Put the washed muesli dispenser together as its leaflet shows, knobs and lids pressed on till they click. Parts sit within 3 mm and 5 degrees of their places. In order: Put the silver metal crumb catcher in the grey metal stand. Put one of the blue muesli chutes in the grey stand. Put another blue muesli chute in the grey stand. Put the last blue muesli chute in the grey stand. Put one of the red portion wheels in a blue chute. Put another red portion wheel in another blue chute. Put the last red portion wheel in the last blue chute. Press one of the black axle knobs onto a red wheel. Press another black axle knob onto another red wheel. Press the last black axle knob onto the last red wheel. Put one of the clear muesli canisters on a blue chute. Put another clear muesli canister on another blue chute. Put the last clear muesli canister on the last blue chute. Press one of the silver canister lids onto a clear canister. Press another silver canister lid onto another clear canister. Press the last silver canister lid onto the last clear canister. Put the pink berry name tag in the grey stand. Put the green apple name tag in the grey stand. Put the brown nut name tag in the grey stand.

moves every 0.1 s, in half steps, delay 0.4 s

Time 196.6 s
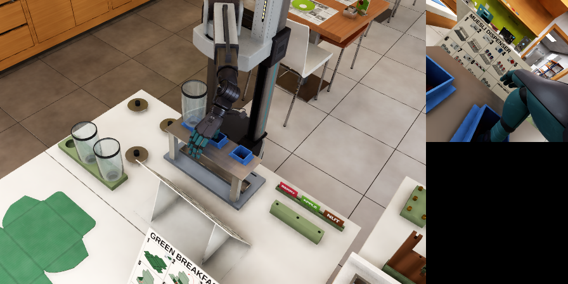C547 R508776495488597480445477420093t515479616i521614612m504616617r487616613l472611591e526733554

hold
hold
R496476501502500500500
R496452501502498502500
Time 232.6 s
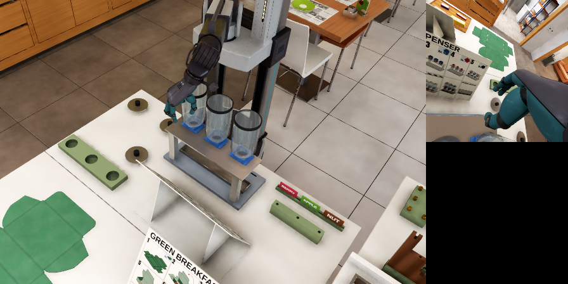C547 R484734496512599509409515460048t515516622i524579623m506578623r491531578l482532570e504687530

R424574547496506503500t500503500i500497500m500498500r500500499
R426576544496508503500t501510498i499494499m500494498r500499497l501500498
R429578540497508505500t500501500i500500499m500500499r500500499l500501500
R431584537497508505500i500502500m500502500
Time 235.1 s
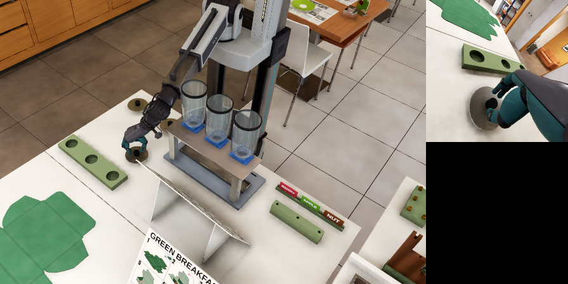C547 R436814522501600499402500480032t515524622i523571623m506571623r491531578l482533570e472757554

Rt500504500i500495499m500495500
Rt499500500i500495499m500495500
Rt500499500i500498500m500501500
Rt500507498m500498499r500500499l501500500
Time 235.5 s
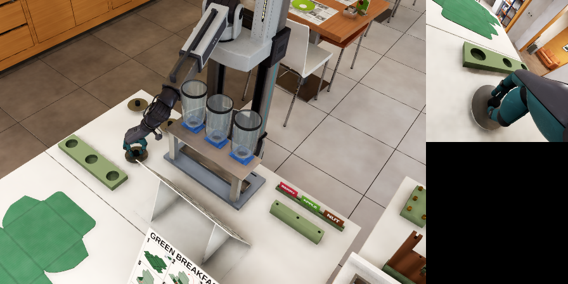C547 R436815522500600499402500480024t515527622i524566623m506565623r491531578l482533570e472759554

Rt501514496i499498500m500495498r500499496l501499497
Rt502517495i499495499m500492497l502499496
Ri499493498r500499496
Rt501515495i499492498m499490496r500499496l502500496
Rr500499496l501499496
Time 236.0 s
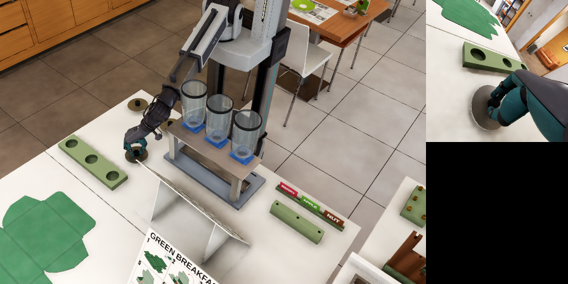C547 R435815522500600499402500480020t515527622i524561623m506563623r491531578l482533570e472759554

Rr500499496l501499496
R498496500r500499496l501499496
R498478500r500499496l501500496
R500454500r500499496
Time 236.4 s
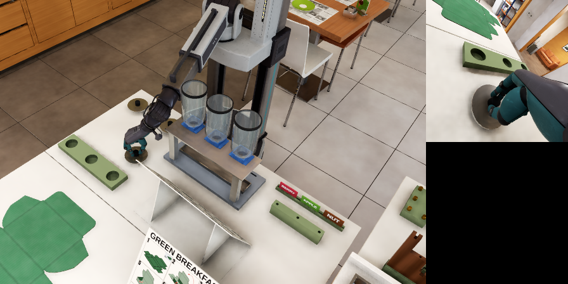C547 R436815522500600499402500480016t516531622i524561623m506562623r492530573l483531564e472759554

R500428498r500499496l500500498
R499406494
R501394492m501493497r500500497l500501499
R500390490
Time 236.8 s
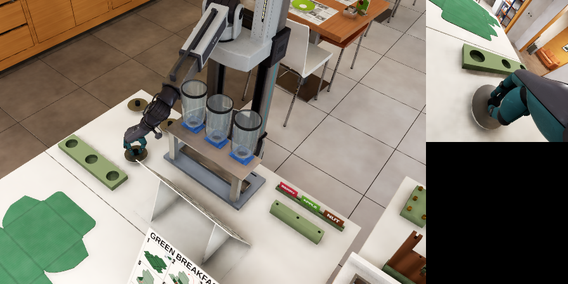C547 R435812522500600499402500480016t515531622i524561623m505561623r492529569l484530559e472758554

R500390486
R499388484r500501498
R499390484
R500388486
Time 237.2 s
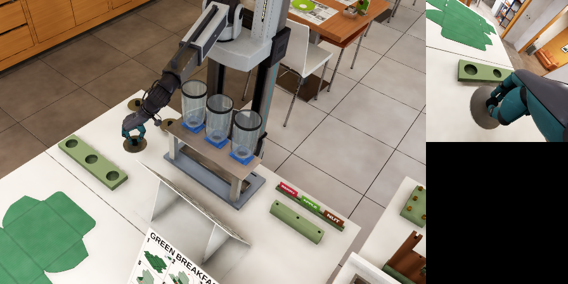C547 R436792521500600499402500480016t515531622i524561623m506561623r492528566l483531557e472742553

R500388486
R499390484
R499390482
R499390482
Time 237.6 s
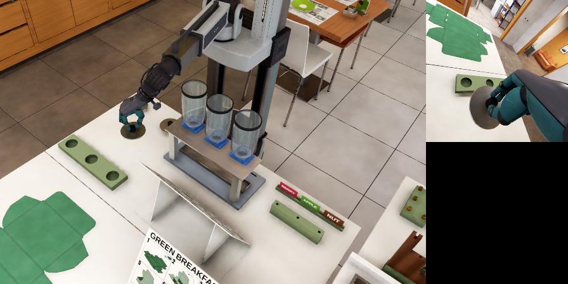C547 R436769517500600499402500480016t515531622i524561623m506561623r492529565l483531556e472722550

R499390484
R501390484
R501392484
R500394486
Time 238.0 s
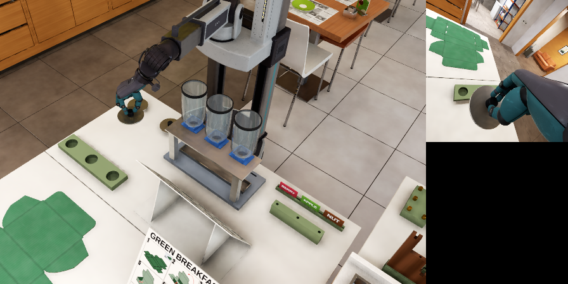C547 R437745514500600499402500481016t515531622i524561623m506561623r492529565l483531556e472702547

R498412488
R497434492
R497464496
hold
